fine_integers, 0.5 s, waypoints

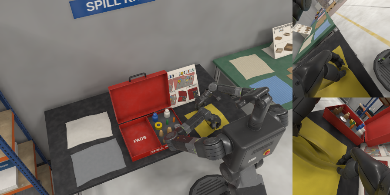R 527 -87 22, 0 0 -100, 6 100 0, 3, tips 15 36 123, 24 51 126, 6 58 123, -10 43 56, -22 42 51. L 330 -80 23, 0 0 -100, 5 100 0, 5, tips 16 -35 124, 24 -60 124, 8 -49 126, -10 -42 56, -22 -42 51. Base. Camera -475 782 1484, 65 -27 -71, -43 -90 -5
52719,-8672,2180,-903,-31364,26,306,1528,3615,12325,2383,5088,12568,617,5755,12350,-972,4323,5554,-2198,4168,5102,33036,-8025,2264,845,31379,-17,458,1640,-3528,12402,2358,-6048,12416,819,-4924,12614,-1006,-4250,5600,-2172,-4160,5113,0,0,0

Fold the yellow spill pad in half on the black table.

52719,-8383,5659,-891,-31379,22,0,1717,5042,11828,2057,3949,12078,576,5446,12202,-981,4347,5534,-2139,4094,5128,33003,-7526,5782,847,31380,-32,0,1722,-5218,11799,2305,-5764,12333,553,-3834,12044,-1058,-4208,5641,-2108,-4091,5141,3,1,2
